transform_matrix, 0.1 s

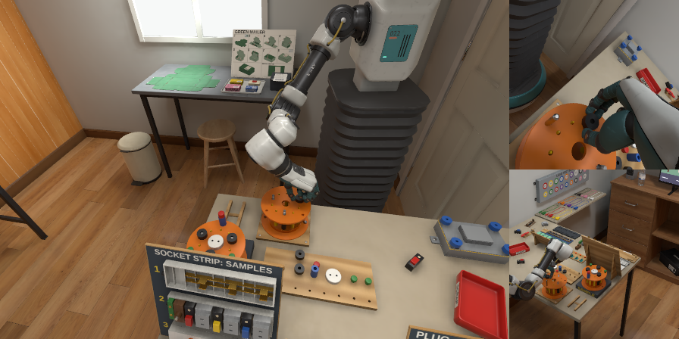R 439 -315 113, 0 1 -100, -7 100 1, 21, tips 15 29 124, 24 65 126, 6 66 125, -10 40 65, -21 39 59. Base. Camera 978 -398 685, -76 -6 -65, -5 100 -4
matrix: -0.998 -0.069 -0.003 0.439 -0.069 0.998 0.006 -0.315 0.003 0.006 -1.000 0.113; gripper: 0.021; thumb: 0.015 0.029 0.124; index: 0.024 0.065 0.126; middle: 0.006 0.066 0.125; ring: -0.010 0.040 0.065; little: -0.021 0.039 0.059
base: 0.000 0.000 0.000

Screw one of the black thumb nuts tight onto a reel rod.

matrix: -0.998 -0.068 -0.003 0.439 -0.068 0.998 0.005 -0.315 0.003 0.005 -1.000 0.113; gripper: 0.004; thumb: 0.016 0.045 0.119; index: 0.023 0.054 0.123; middle: 0.006 0.057 0.122; ring: -0.010 0.040 0.063; little: -0.020 0.039 0.057
